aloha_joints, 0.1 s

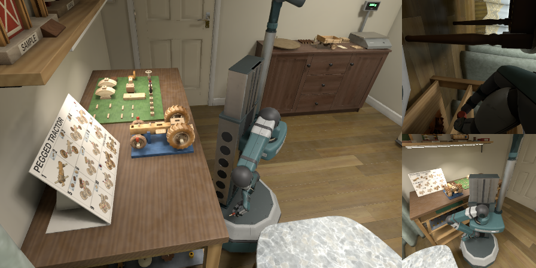R joints 90 109 125 -112 -57, 41 -222 363, -50 -50 -70, 68 -74 4, 2, tips 15 34 124, 16 58 125, 6 44 66. Torso joints 416. Base. Camera 259 -1095 1560, -38 71 -59, 87 50 4
[1.564, 1.906, 2.187, -1.956, -0.996, 0.02, 0.015, 0.034, 0.124, 0.016, 0.058, 0.125, 0.006, 0.044, 0.066, 0.416, 0.000, 0.000, 0.000]

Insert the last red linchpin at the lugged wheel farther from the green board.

[1.564, 1.911, 2.179, -1.954, -0.996, 0.00, 0.015, 0.039, 0.123, 0.017, 0.053, 0.124, 0.006, 0.044, 0.067, 0.438, 0.000, 0.000, 0.000]
